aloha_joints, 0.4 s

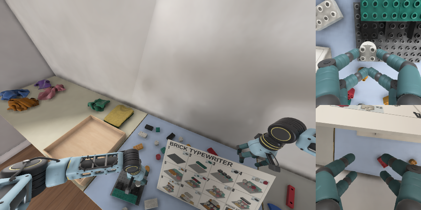R joints 73 100 -89 123 83 -75 -50, 332 -420 221, 0 0 -100, 28 96 0, 45, tips 19 -31 131, 19 30 131, -19 30 131, -19 -30 131. L joints 47 38 -92 111 49 -76 -29, 314 90 55, -2 -3 -100, 30 95 -4, 24, tips 19 19 130, 19 -22 131, -19 -5 125, -19 5 125. Torso joints 770. Base. Camera 136 -4 737, 74 -2 -67, -3 -100 0
[0.822, 0.662, -1.599, 1.945, 0.859, -1.326, -0.503, 0.22, 0.019, 0.019, 0.130, 0.019, -0.022, 0.131, -0.019, -0.005, 0.125, -0.019, 0.005, 0.125, 1.269, 1.751, -1.555, 2.153, 1.452, -1.304, -0.871, 0.40, 0.019, -0.031, 0.131, 0.019, 0.030, 0.131, -0.019, 0.030, 0.131, -0.019, -0.030, 0.131, 0.770, 0.000, 0.000, 0.000]

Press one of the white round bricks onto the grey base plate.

[0.811, 0.674, -1.603, 1.943, 0.843, -1.301, -0.506, 0.08, 0.019, -0.012, 0.114, 0.019, 0.025, 0.098, -0.019, 0.022, 0.106, -0.019, -0.022, 0.106, 1.269, 1.751, -1.555, 2.152, 1.452, -1.303, -0.872, 0.40, 0.019, -0.031, 0.131, 0.019, 0.030, 0.131, -0.019, 0.031, 0.131, -0.019, -0.030, 0.131, 0.770, 0.000, 0.000, 0.000]
